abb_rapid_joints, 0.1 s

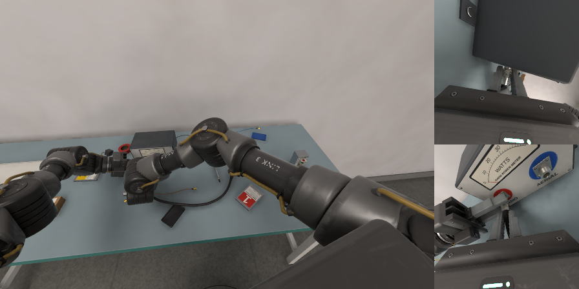R joints 80 -14 -115 69 -51 -59 18, 650 98 52, 86 6 -51, -24 -83 -50, 11. L joints 73 9 -95 19 -46 63 -69, 689 92 51, 2 -90 -44, -12 -44 89, 19. Torso joints 767. Base. Head -22 43. Camera 126 -30 618, 68 -27 -68, -37 -93 0
T_ROB_R: MoveAbsJ [80.4,-13.7,-114.8,69.4,-50.5,-59.2,17.6], vmax, fine, tool0;
T_ROB_R: g_MoveTo 11.2;
T_ROB_L: MoveAbsJ [72.6,9.3,-95.2,19.1,-46.2,63.1,-69.4], vmax, fine, tool0;
T_ROB_L: g_MoveTo 18.9;
Set_torso [766.8];
Set_base [0.0,0.0,0.0];
Set_head [-21.9,43.0];

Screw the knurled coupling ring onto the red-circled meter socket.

T_ROB_R: MoveAbsJ [80.5,-13.6,-115.0,69.0,-50.2,-58.9,17.4], vmax, fine, tool0;
T_ROB_R: g_MoveTo 0.0;
T_ROB_L: MoveAbsJ [75.1,8.5,-83.8,20.2,-63.0,42.2,-83.5], vmax, fine, tool0;
T_ROB_L: g_MoveTo 8.9;
Set_torso [765.3];
